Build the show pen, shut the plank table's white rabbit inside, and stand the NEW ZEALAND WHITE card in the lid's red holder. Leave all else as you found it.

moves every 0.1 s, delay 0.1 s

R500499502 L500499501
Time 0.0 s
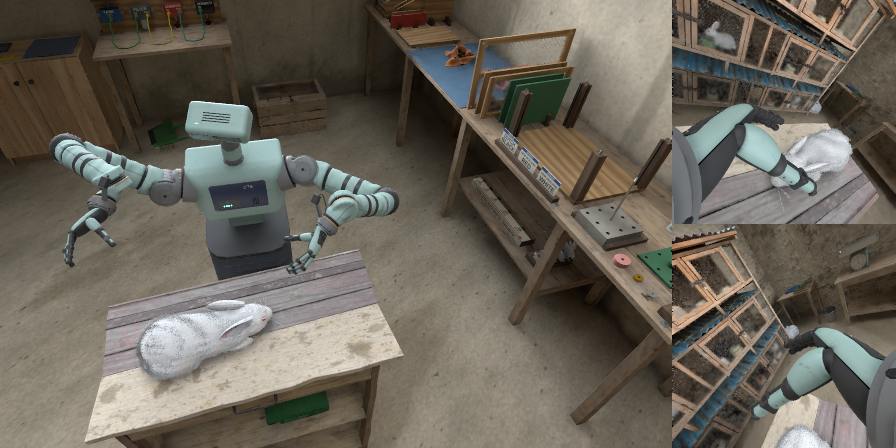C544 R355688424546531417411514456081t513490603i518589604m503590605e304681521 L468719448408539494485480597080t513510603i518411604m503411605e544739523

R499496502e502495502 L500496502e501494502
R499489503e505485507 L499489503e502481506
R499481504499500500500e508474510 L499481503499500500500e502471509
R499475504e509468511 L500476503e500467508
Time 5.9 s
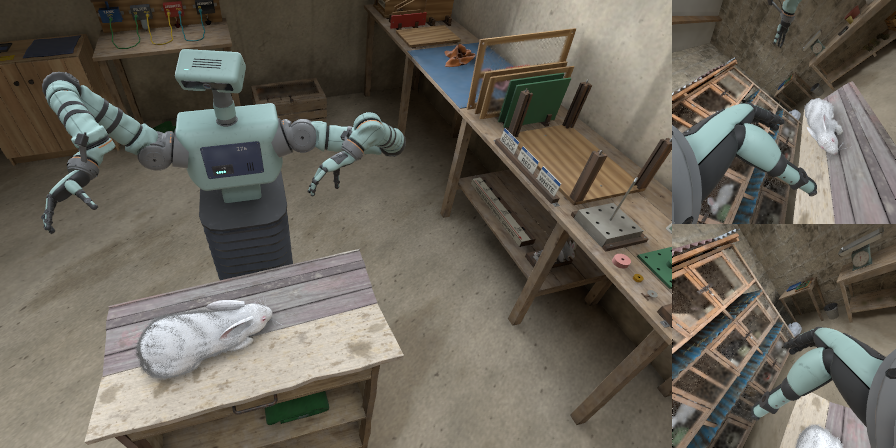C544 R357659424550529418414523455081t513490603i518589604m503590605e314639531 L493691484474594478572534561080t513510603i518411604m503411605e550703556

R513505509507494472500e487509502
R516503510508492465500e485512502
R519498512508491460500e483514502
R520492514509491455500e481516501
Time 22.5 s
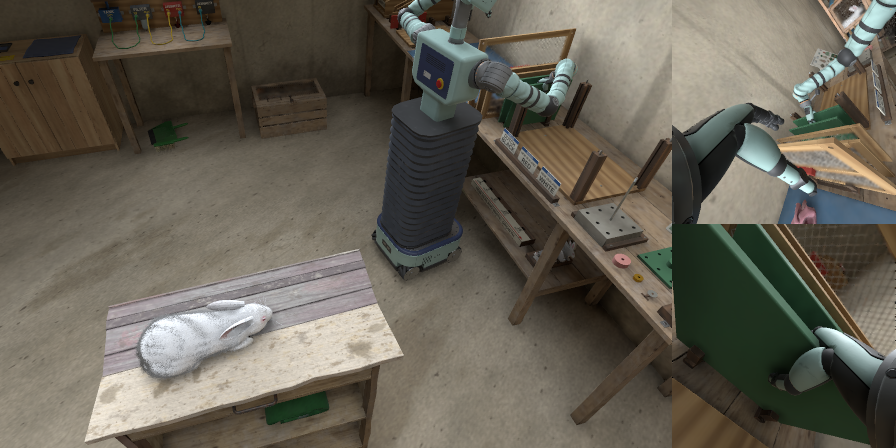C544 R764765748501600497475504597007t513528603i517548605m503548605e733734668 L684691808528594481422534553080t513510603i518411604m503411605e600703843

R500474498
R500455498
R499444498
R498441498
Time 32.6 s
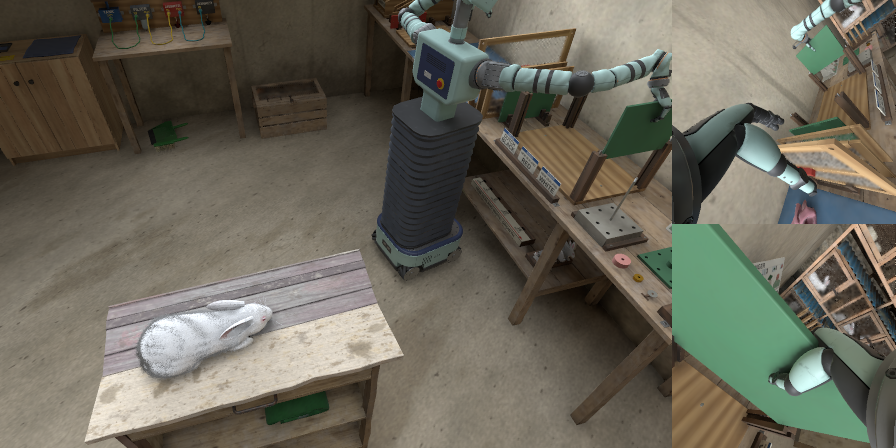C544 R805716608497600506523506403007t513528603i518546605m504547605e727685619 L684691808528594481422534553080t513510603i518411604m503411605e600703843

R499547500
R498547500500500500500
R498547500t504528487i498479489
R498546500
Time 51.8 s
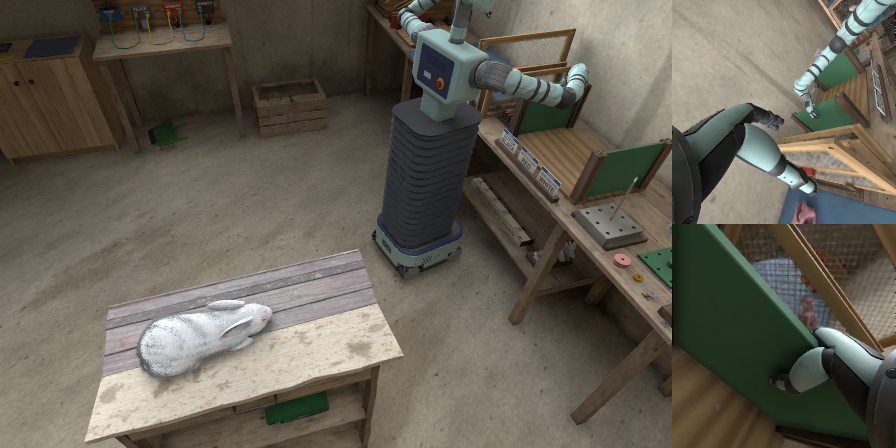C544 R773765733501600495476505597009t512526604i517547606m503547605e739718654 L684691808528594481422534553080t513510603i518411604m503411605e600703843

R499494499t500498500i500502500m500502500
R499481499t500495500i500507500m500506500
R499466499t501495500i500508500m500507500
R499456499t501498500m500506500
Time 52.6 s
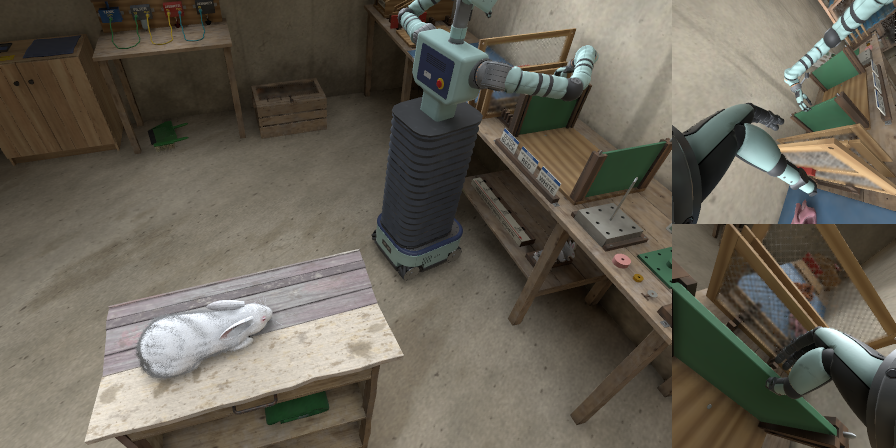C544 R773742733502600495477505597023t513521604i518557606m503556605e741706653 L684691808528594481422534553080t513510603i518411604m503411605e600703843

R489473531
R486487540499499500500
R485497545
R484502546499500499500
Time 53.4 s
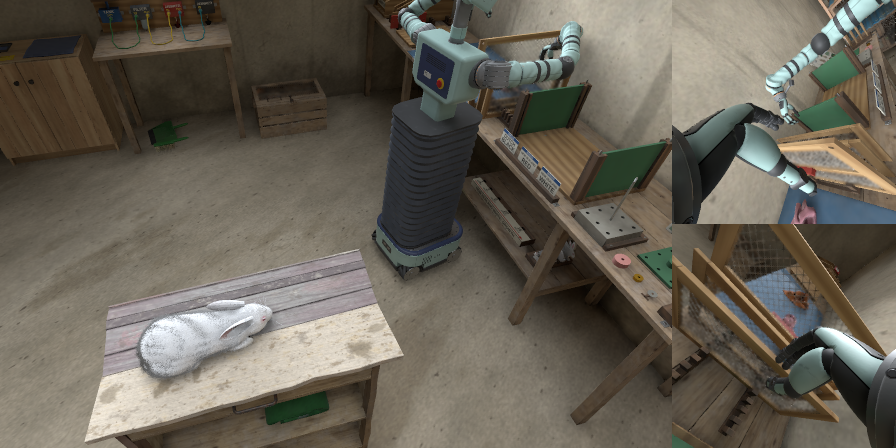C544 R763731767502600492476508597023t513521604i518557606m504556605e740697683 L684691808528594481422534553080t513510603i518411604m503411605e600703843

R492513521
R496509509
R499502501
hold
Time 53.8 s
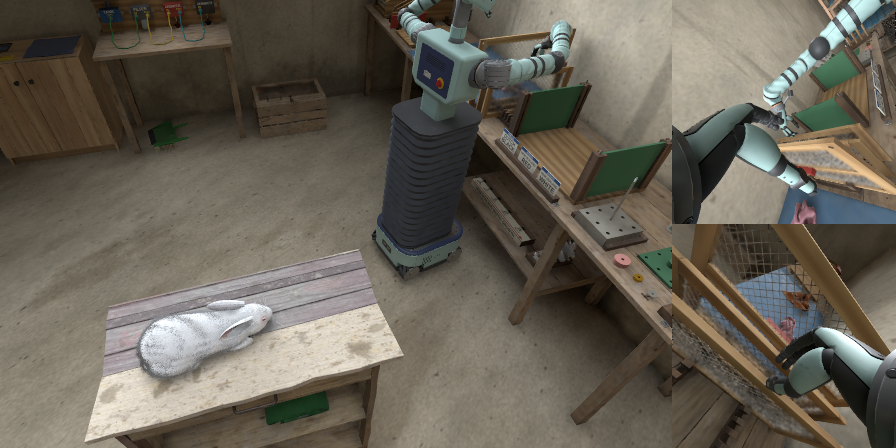C544 R760736778502600492476509597023t513521604i518557606m504556605e736698694 L684691808528594481422534553080t513510603i518411604m503411605e600702843

hold
hold
hold
R499509498
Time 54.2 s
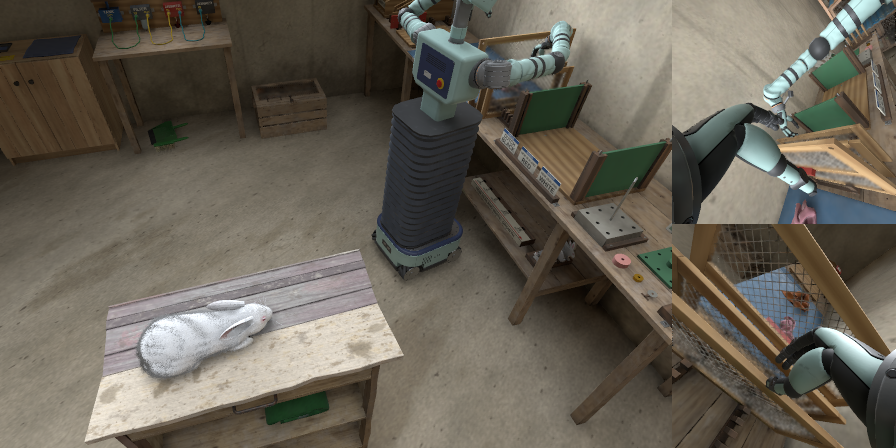C544 R760736778503600492476508597023t513521604i518557606m504556605e736698694 L684691808528594481422534553080t513510603i518411604m503411605e600703843

R500520497
R500523496500499501500
R499521497
R500521496502500500500
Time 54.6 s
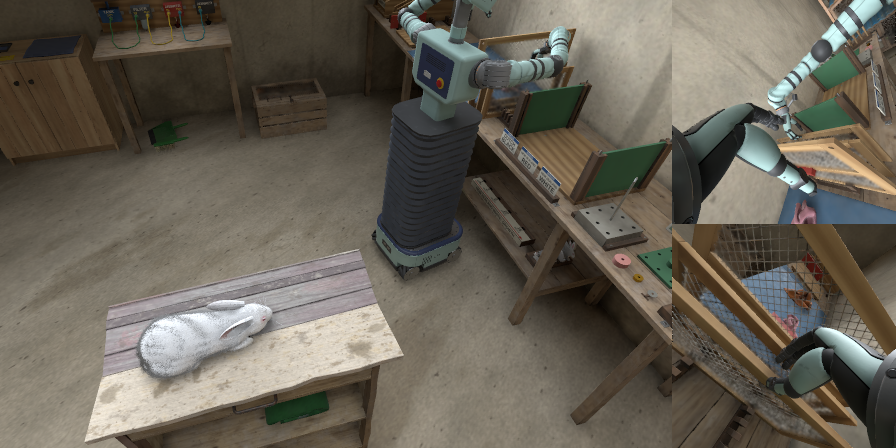C544 R760743777502600492475508596023t513521604i518557606m504556605e736703693 L684691808528594481422534553080t513510603i518411604m503411605e600703843

R501521494503501500500
R500522494
R500525495502500500500
R500526497
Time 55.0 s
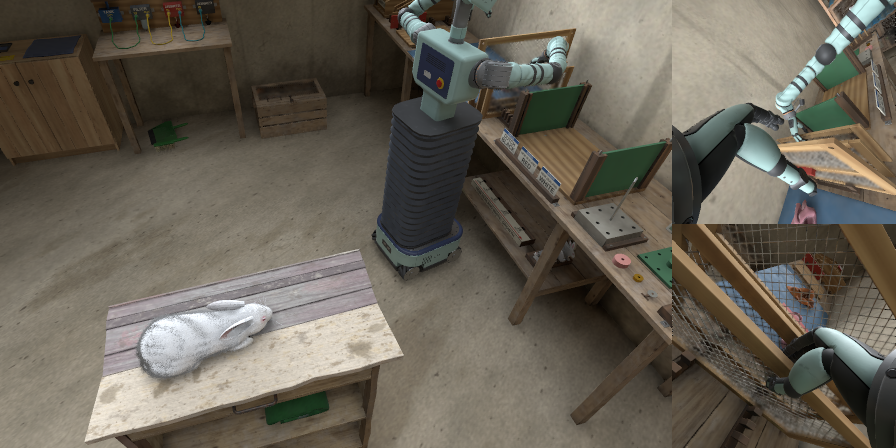C544 R760754776501600494476506597023t513521604i518557606m504556605e736709691 L684691808528594481422534553080t513510603i518411604m503411605e600703843

R499524498
R499518499
R499512499
R499505498
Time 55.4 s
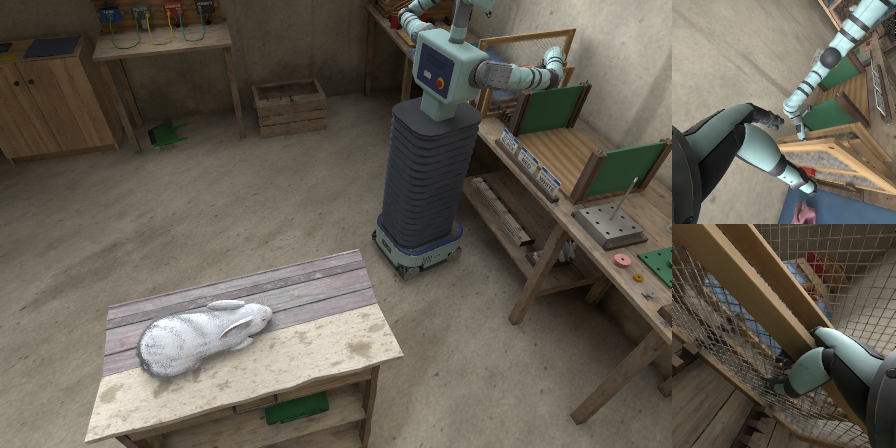C544 R760764776501600496475504597023t513521604i518557606m504556605e734715691 L684691808528594481422534553080t513510603i518411604m503411605e600703843

hold
hold
Rt500501501
R500503498500500500500t500500501i500496500m500498501
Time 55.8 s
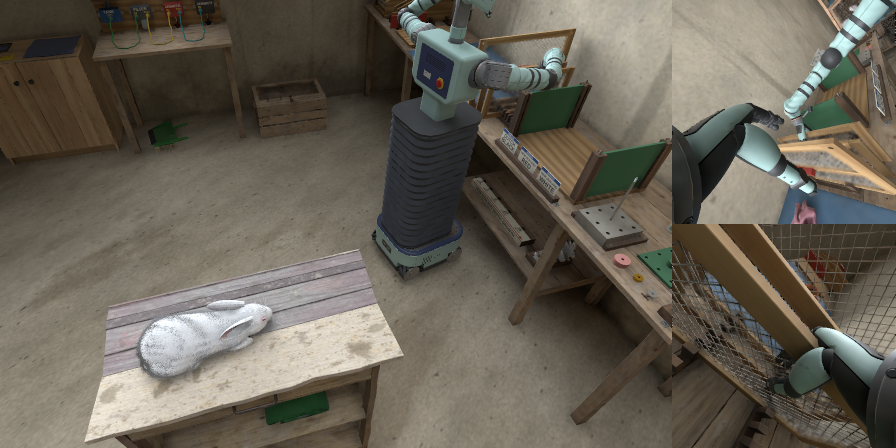C544 R760765776501600496475504597023t512521604i518557606m504556605e734716691 L684691808528594481422534553080t513510603i518411604m503411605e600703843

Ri500494499m500496500
Ri500494499m500495500
Ri500494500m500495500
Rt500500499m500495500
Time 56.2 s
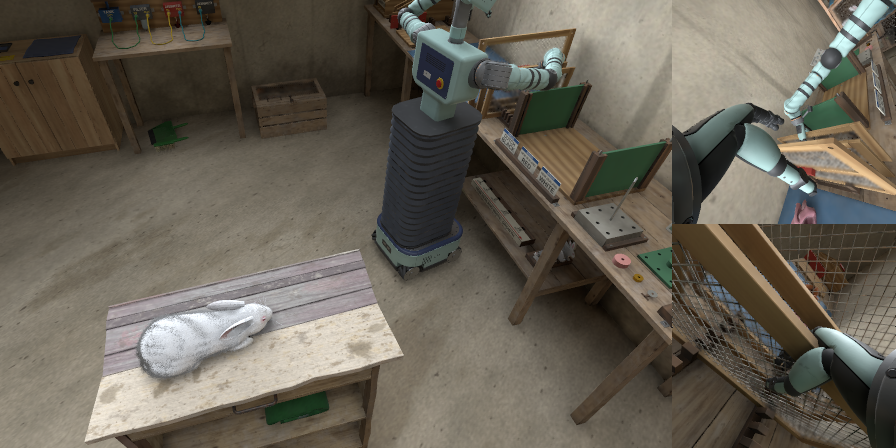C544 R760765776501600496475504597019t512521605i518552605m504553605e734716692 L684691808528594481422534553080t513510603i518411604m503411605e600703843

Ri500496500m500495500
Ri500494500m500495500
Rm500495500
Ri500495500m500495500
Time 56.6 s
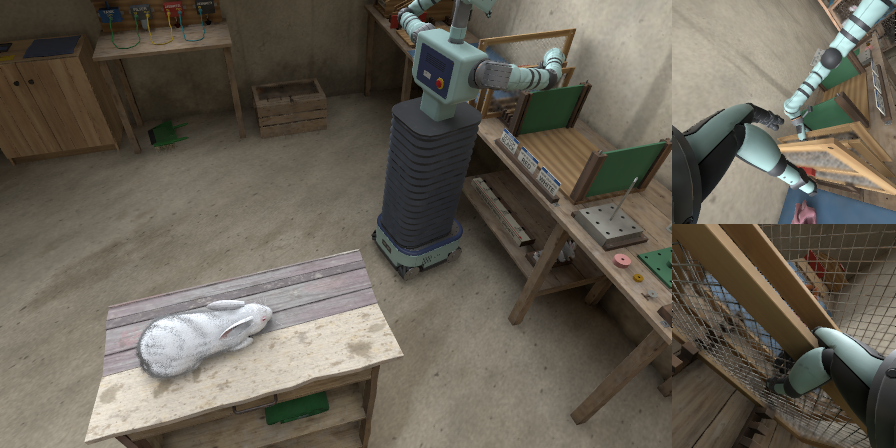C544 R760765776501600496475504597014t512521604i518547606m504547605e734716692 L684691808528594481422534553080t513510603i518411604m503411605e600703843

Rt501508499i500496498m500499499
Rt502520494i499489494m500496497
Rt503529489i498483490m500493495
R500500497t503524489i498482489m501492495
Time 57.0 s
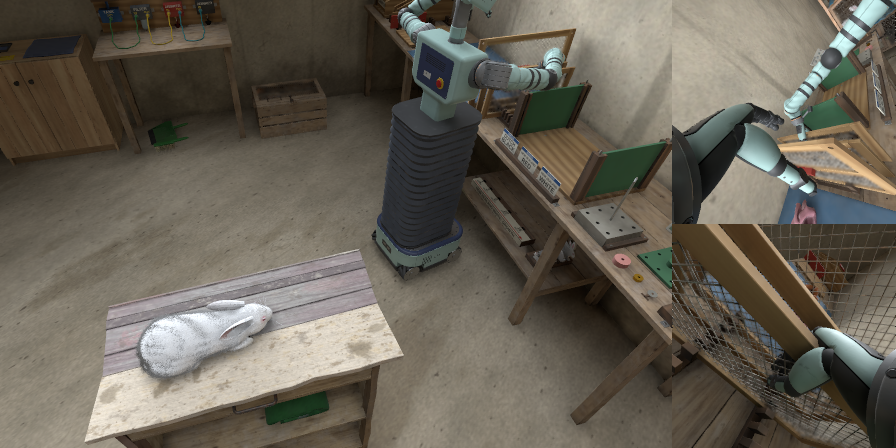C544 R760765776501600496475504597003t513528603i518542605m504543604e734716692 L684691808528594481422534553080t513510603i518411604m503411605e600703843

R500485497t502521491i497480489m501490495
R500467498e506480498
R499451498
R498445497
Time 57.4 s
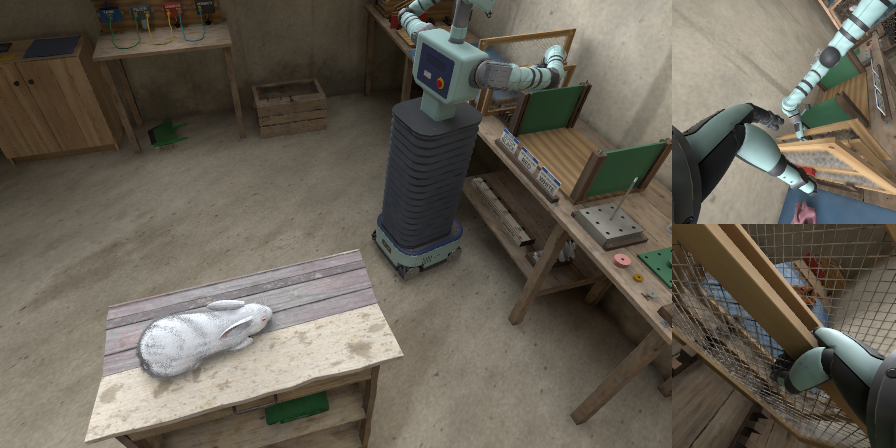C544 R760759776501600496475504597000t513532602i518541605m504542604e735712690 L685691809528594480422534553080t513510603i518411604m503411605e600703843

R498443497
R498442498t502522489
R499443499
R500445500
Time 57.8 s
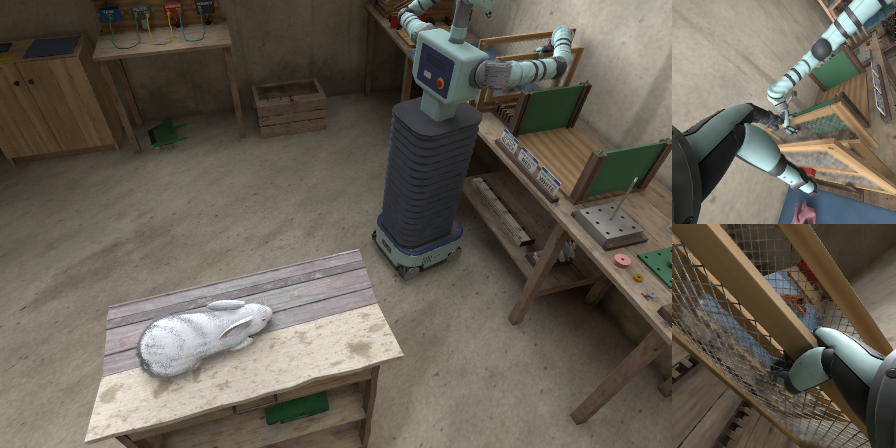C544 R760735776501600496475504597000t513531603i518540604m503540604e737700690 L684691808528594481422534553080t513510603i518411604m503411605e600703843

R500445499
R499445498
R500445495500501500500
R503448490501503499500
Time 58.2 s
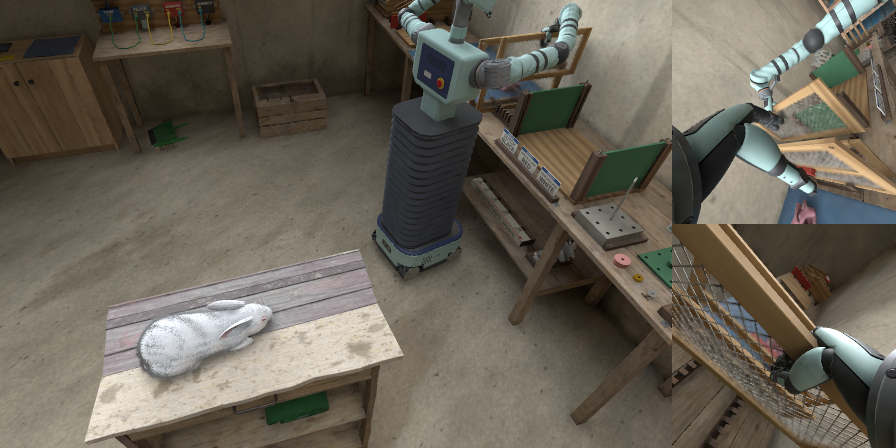C544 R761712776501600496475504597000t513531603i518540604m503540604e735686693 L684691808528594481422534553080t513510603i518411604m503411605e600703843

R510458478502509498500e502476483
R517470467503514498500
R521484461504516498500
R522494459505517498500
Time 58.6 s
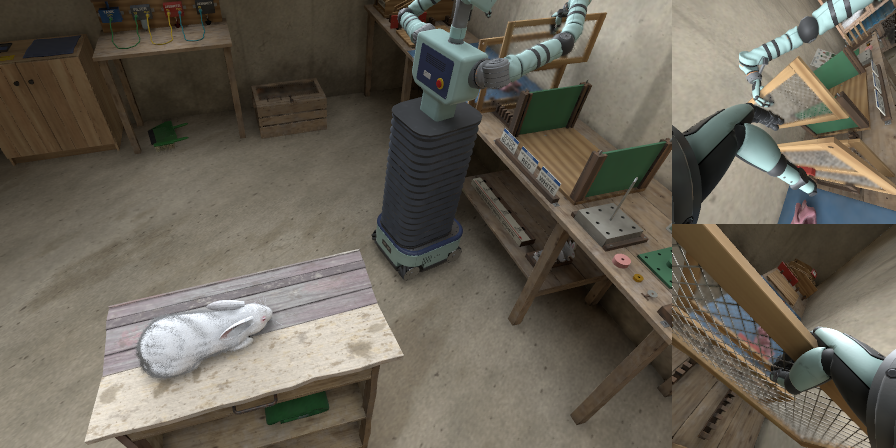C544 R765694768503600498488502599000t513531603i518540604m503540604e736676686 L684691809528594480422534553080t513510603i518411604m503411605e600703843

R521499459504517498500
R520499460504517498500
R520499461504518498500
R520499461504518498500
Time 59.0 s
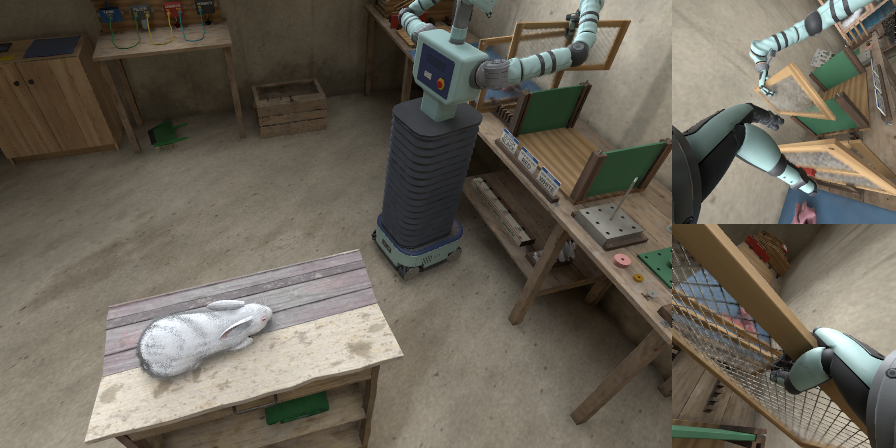C544 R775693751507600504514495599000t513531603i518540604m503540604e740678665 L685691808528594481422534553080t513510603i518411604m503411605e600703843

R521499461504517498500
R521499461504517498500
R521499460504517498500
R521498460503517497500
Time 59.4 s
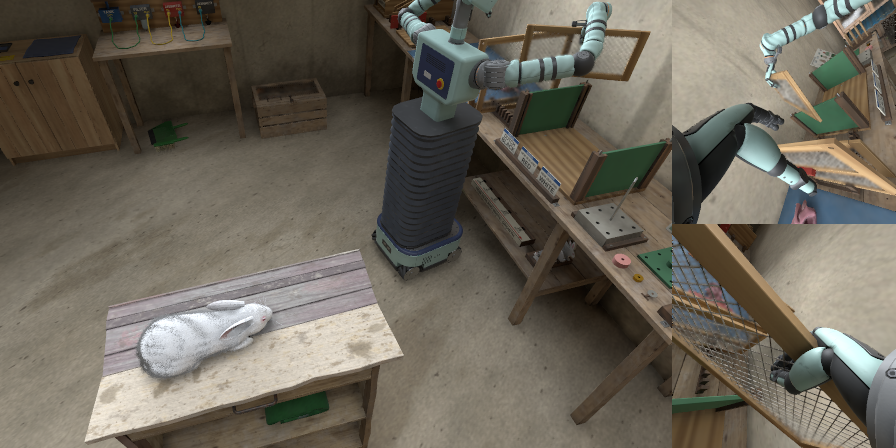C544 R784694734512599508540488591000t513531603i518540604m503540604e739679648 L684691808528594481422534553080t513510603i518411604m503411605e600703843

R521498461503517497500e491498472
R520499462504518498500e491497475
R520499462504518498500
R521499461504517497500
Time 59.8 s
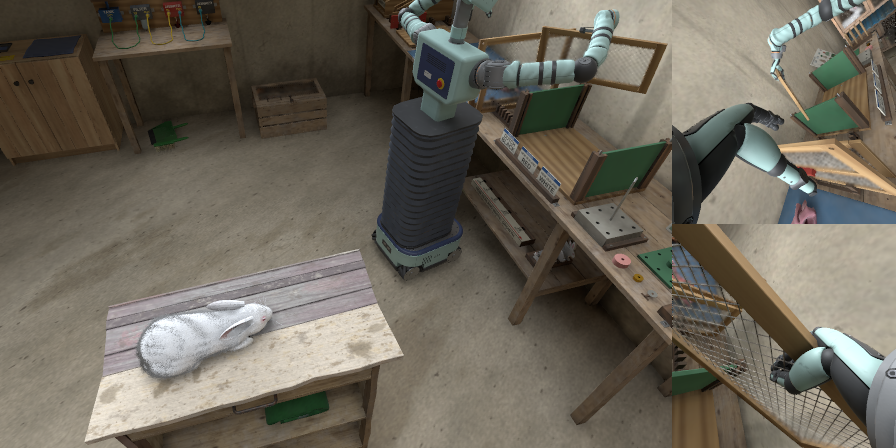C544 R794694717518598510562481576000t513531603i518540604m503540603e735679635 L684691808528594481422534553080t513510603i518411604m503411605e600703843

R521499461504517497500
R520499461504518497500
R520499462504518497500
R520498462504517497500t501523488i498483490
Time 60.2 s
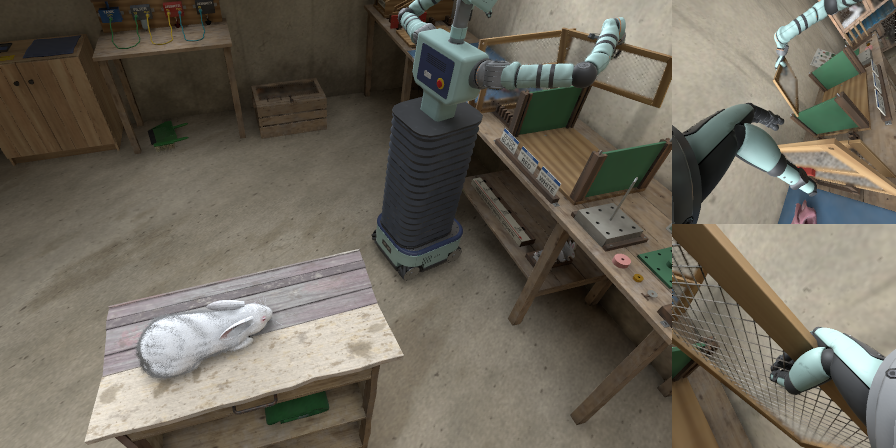C544 R804695699524596510579474555000t513531603i518539604m503540603e731679626 L684691808528594481422534553080t513510603i518411604m503411605e600703843

R520498462503517498500
R519499464503517498500
R514505473503513497500
R509511482502508498500
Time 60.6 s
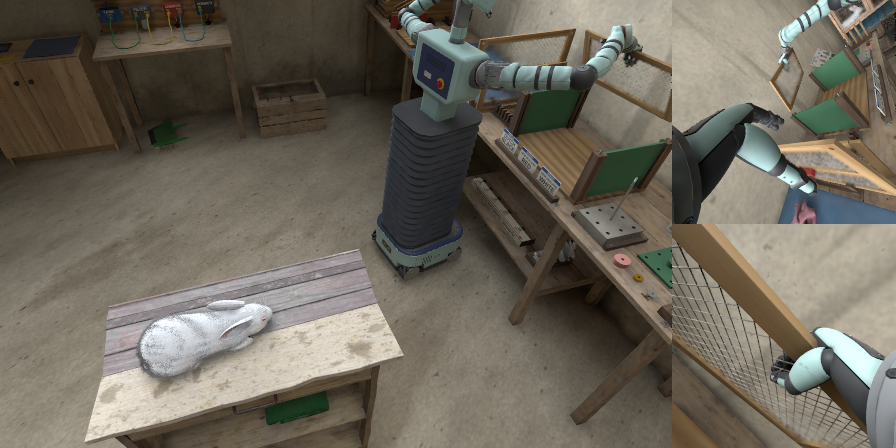C544 R813695683530595509590469532000t512531603i517539604m503540603e728680621 L684691808528594481422534553080t513510603i518411604m503411605e600703843

R503513491501504499500
R499513498
R498507500
hold
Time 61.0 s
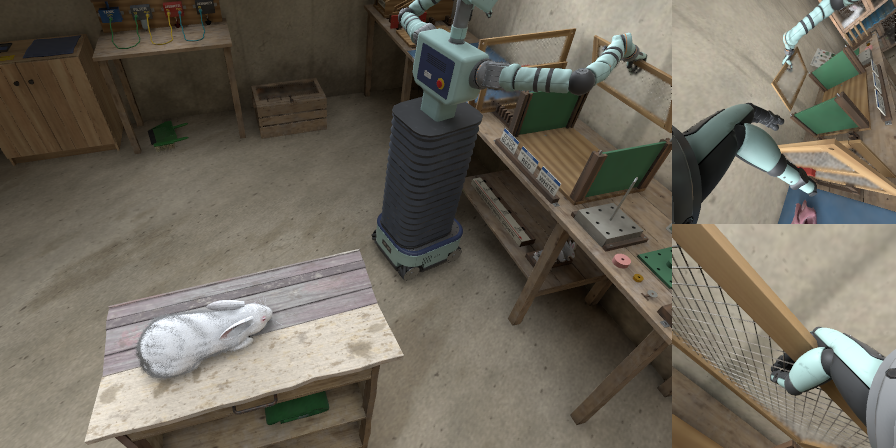C544 R816702678532594509591467524000t512531603i517539604m503540603e727682619 L685691808528594481422534553080t513510603i518411604m503411605e600703843

hold
hold
hold
hold
